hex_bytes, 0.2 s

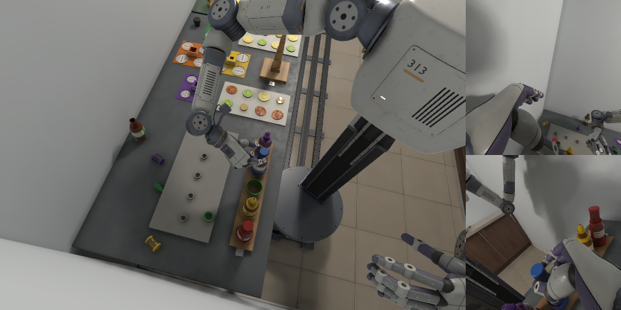R 128 720 372, 82 51 25, 28 2 -96, 14, tips 15 26 124, 15 65 126, 7 45 63, -10 42 56, -22 42 51. L 296 446 52, -57 52 63, 82 41 40, 96, tips 15 11 123, 21 -104 125, 4 -104 125, -13 -105 122, -28 -103 103. Base. Camera 860, 4 89 45, 100 -5 0

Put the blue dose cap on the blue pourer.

8147FF7F3800800800CA77FE7C08017FE842803800800800800800800800800800800800800800800800000800800800800800800800800800800800800800800800800800800
